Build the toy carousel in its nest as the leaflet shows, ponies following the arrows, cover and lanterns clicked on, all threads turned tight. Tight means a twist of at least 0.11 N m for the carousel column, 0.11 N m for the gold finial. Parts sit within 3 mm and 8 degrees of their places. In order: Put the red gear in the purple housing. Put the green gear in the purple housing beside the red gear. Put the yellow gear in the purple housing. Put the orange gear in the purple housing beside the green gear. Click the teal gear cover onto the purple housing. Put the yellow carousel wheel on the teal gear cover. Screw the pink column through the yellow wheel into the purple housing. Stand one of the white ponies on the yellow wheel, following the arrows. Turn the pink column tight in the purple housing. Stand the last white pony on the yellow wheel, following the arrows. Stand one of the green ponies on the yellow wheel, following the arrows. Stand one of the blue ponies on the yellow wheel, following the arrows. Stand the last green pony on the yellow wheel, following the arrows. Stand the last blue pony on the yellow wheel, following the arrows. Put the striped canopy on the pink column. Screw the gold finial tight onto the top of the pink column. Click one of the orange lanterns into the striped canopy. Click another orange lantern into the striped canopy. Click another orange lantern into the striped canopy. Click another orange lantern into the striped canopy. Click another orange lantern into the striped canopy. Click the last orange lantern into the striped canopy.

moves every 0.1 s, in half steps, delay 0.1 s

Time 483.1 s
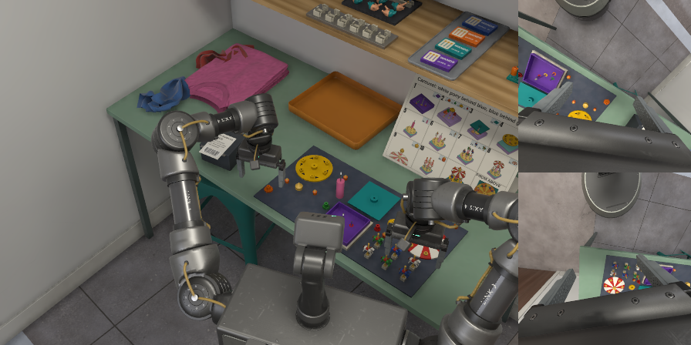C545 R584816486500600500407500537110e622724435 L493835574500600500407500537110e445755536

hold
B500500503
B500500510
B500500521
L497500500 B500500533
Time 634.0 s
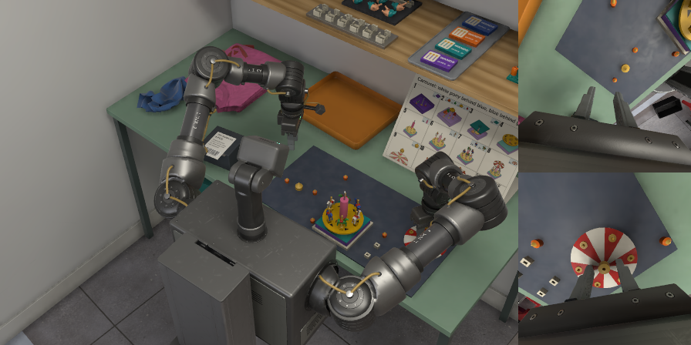C545 R613882554500600500595500532040e621783499 L517852628500600500474500403034e460763611

R500500500500500500472
hold
hold
hold
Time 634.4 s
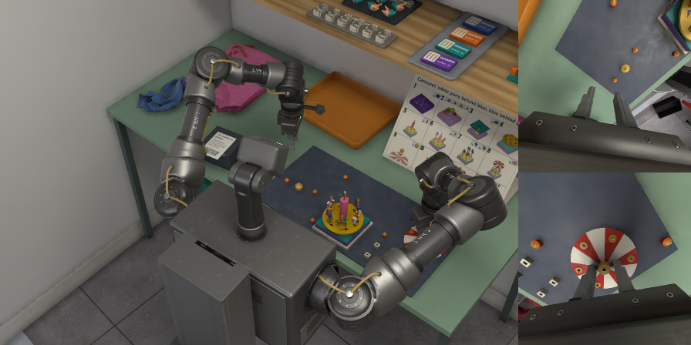C545 R613882554500600500595500532025e621783500 L517852628500600500474500403034e460763611

hold
hold
R500500500500500500493
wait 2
R500488500
R500474500
R500448500
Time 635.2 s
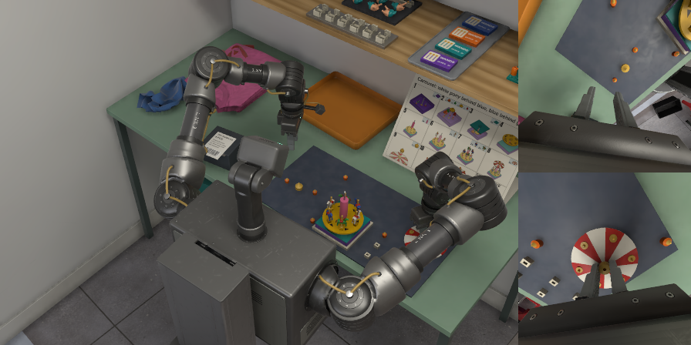C545 R613882554500600500595500532018e621783500 L517852628500600500474500403034e460763611

R497426500
R487398503
R474382505
R450380514
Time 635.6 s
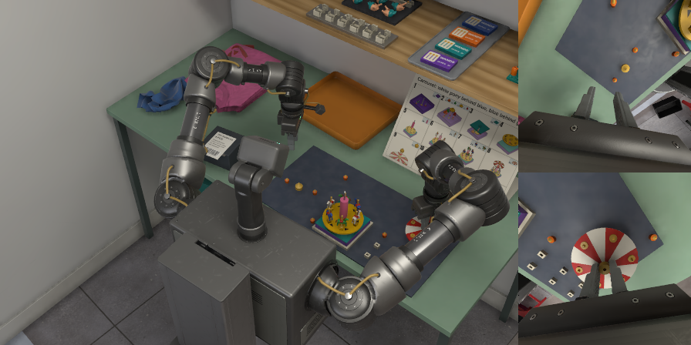C545 R613868554500600500595500532018e619775497 L517852628500600500474500403034e460763611

R429388520e453426511
R405412529e444438526
R389430534
R378452535498502501500
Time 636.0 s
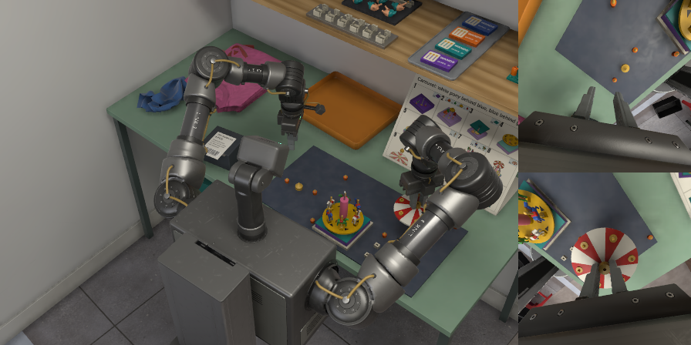C545 R600847558500600500595500532018e611761498 L517852628500600500474500403034e460763611

R373462539e429466548
R373472536500504500500e419464549
R376472536e417470547
R388476532501504502500e429484543
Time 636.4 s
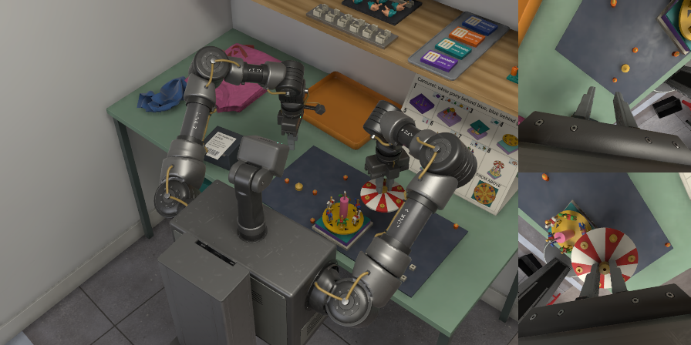C545 R576839565500600500595500531018e597754508 L517852628500600500474500403034e460763611

R403480528
R428496521
R448510515500500500500
R471520508
